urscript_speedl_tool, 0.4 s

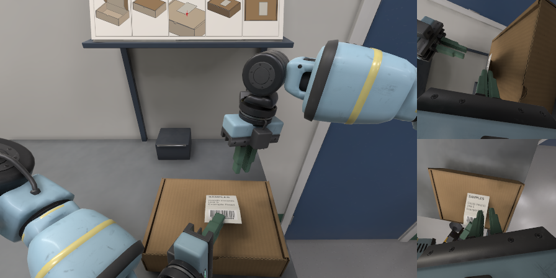R 75 319 336, -13 99 -8, 93 15 32, 13. L 20 383 240, 45 18 88, -1 98 -20, 0. Base. Head 0 36. Camera 511, 0 59 81, 100 0 0

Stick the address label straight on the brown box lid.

speedl(in_tool([-0.007, -0.045, 0.082, -0.18, 0.03, 0.37]), a=5) # right
rq_move(199) # right
speedl(in_tool([0.003, 0.031, -0.002, -0.08, 0.00, -0.04]), a=5) # left
rq_move(252) # left
set_base([0.000, 0.000, 0.000])
set_head([0.00, 0.00])
